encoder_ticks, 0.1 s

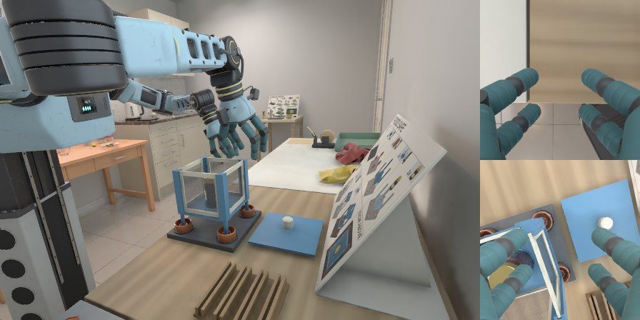R joints 88 39 -85 105 82 -78 111, 503 -79 212, 22 19 -96, 71 -71 2, 53, tips 19 -35 131, 19 35 131, -19 35 131, -19 -35 131. L joints 46 63 -57 126 -121 74 -61, 456 195 130, 35 -18 -92, -47 -88 -1, 36, tips 19 26 131, 19 -26 131, -19 -26 131, -19 26 131. Torso joints 721. Base. Camera 459 -677 349, 4 96 -26, 100 -6 -6
3052,2491,1077,3239,2985,1155,3311,53,19,-35,131,19,35,131,-19,35,131,-19,-35,131,2569,2770,1401,3481,669,2890,1358,36,19,26,131,19,-26,131,-19,-26,131,-19,26,131,721,0,0,2048

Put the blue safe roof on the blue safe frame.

3009,2495,1071,3135,2934,1230,3298,54,19,-35,131,19,36,131,-19,35,131,-19,-35,131,2568,2770,1400,3480,669,2890,1358,36,19,26,131,19,-26,131,-19,-26,131,-19,27,131,721,0,0,2048
